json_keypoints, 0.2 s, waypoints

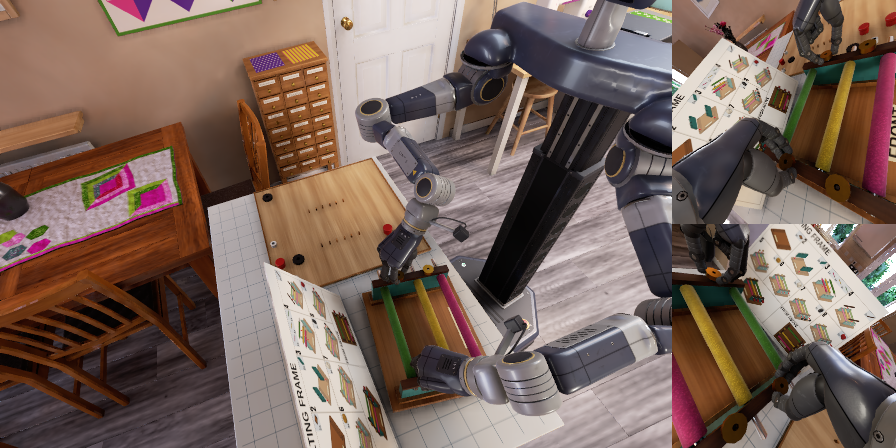R 513 33 981, -1 0 -100, 99 16 -1, 18, tips 15 30 124, 24 62 125, 6 63 125, -10 41 57, -21 40 52. L 592 265 980, -1 1 -100, -49 87 1, 18, tips 16 -30 124, 24 -63 125, 6 -63 125, -10 -41 57, -22 -41 51. Base. Camera 805 379 1715, -25 -60 -76, -87 49 -10
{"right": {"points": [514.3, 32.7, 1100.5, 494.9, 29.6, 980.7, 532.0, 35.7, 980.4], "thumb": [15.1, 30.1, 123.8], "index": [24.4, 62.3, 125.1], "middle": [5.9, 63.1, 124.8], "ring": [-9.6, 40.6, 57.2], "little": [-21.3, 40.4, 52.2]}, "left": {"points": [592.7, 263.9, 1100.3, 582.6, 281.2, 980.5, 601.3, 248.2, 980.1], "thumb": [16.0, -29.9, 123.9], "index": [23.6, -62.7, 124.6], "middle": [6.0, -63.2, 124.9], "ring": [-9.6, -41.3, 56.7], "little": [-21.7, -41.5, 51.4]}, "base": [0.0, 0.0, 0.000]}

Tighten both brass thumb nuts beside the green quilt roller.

{"right": {"points": [514.9, 32.2, 1100.8, 504.3, 37.5, 980.8, 525.7, 26.6, 980.8], "thumb": [16.3, 43.5, 119.8], "index": [22.8, 56.0, 123.1], "middle": [5.9, 57.1, 122.3], "ring": [-10.0, 42.2, 56.3], "little": [-21.4, 41.7, 51.0]}, "left": {"points": [593.6, 263.4, 1100.3, 595.1, 275.4, 980.3, 592.3, 252.0, 980.3], "thumb": [15.3, -44.3, 119.4], "index": [22.6, -56.9, 122.9], "middle": [5.9, -55.3, 121.8], "ring": [-9.7, -41.5, 56.4], "little": [-21.2, -41.1, 52.0]}, "base": [0.4, 0.6, 0.000]}
